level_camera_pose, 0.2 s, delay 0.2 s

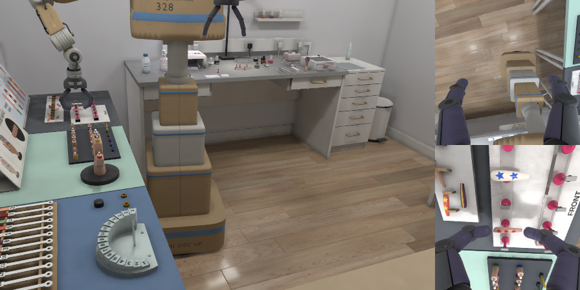R -583 601 1554, -2 100 -2, 94 3 35, 47, tips 0 -32 130, 0 32 131. L 38 225 1449, 0 100 0, -98 0 -19, 126, tips 0 75 146, 0 -74 147. Base. Camera 1412, 2 43 90, 100 -5 0
R354650638498600498594503535047t500500500i500500500 L510556612500600500402500481126t500500500i500500500 B500500500

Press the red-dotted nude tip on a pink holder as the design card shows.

R354648638498600498594503535047 L509556612500600500402500481126
